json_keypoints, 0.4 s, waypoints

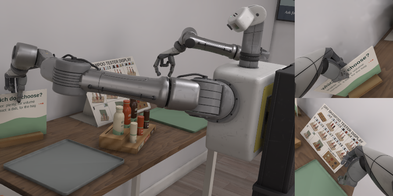R 648 -454 1051, 0 1 -100, 97 26 0, 38, tips 14 23 134, 25 77 135, 7 78 135, -11 43 71. L 857 293 1025, 7 -3 -100, -95 31 -8, 1, tips 17 -40 135, 26 -57 136, 7 -57 136, -11 -43 72. Base. Camera -375 1241 1497, 53 -80 -28, -82 -57 7
{"right": {"points": [648.1, -454.3, 1171.5, 619.8, -461.1, 1051.5, 676.0, -446.1, 1051.5], "thumb": [14.1, 23.4, 134.0], "index": [25.5, 77.5, 135.4], "middle": [6.9, 78.0, 135.5], "ring": [-10.5, 43.4, 71.2]}, "left": {"points": [848.3, 296.1, 1144.3, 846.8, 296.3, 1023.8, 867.0, 289.6, 1025.4], "thumb": [16.6, -39.7, 135.2], "index": [26.2, -57.4, 136.4], "middle": [6.7, -57.0, 135.7], "ring": [-10.6, -43.2, 71.6]}, "base": [0.0, 0.0, 0.000]}

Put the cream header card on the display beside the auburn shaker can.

{"right": {"points": [648.2, -454.4, 1171.4, 619.8, -461.2, 1051.4, 676.2, -446.2, 1051.4], "thumb": [13.6, 23.5, 133.9], "index": [25.4, 77.4, 135.4], "ring": [-10.6, 43.6, 71.1]}, "left": {"points": [847.7, 296.2, 1146.8, 846.8, 296.2, 1026.4, 865.8, 289.9, 1027.9], "thumb": [18.7, -56.8, 127.6], "index": [23.6, -47.9, 131.9], "middle": [5.7, -50.8, 131.7], "ring": [-10.6, -43.2, 68.6]}, "base": [-0.1, 0.0, 0.000]}
